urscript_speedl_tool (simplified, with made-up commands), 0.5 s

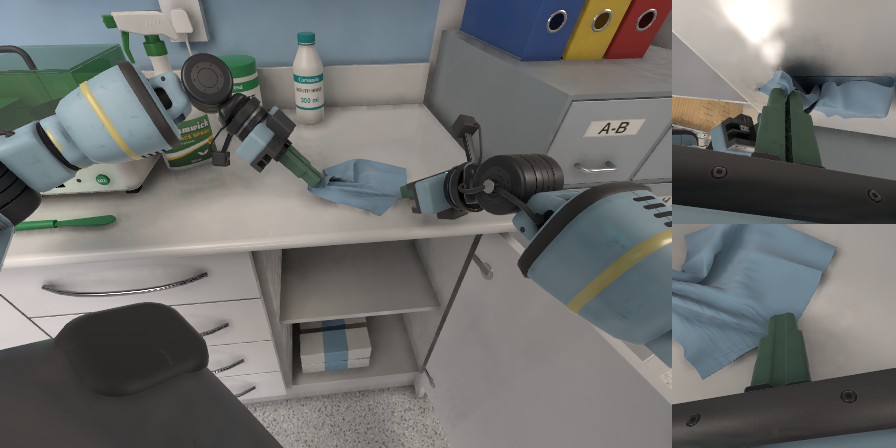R 131 319 456, -39 56 73, 88 0 47, 0. L -41 289 454, 72 68 -13, 17 0 99, 2. Head 39 41. Camera 1206, 0 66 75, 100 0 0

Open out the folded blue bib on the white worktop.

right: speedl(in_tool([0.027, -0.088, -0.033, 0.35, -0.07, -0.25]), a=5)
right: rq_move(191)
left: speedl(in_tool([0.001, -0.008, 0.010, -0.04, 0.05, -0.04]), a=5)
left: rq_move(253)
set_head([0.00, 0.00])
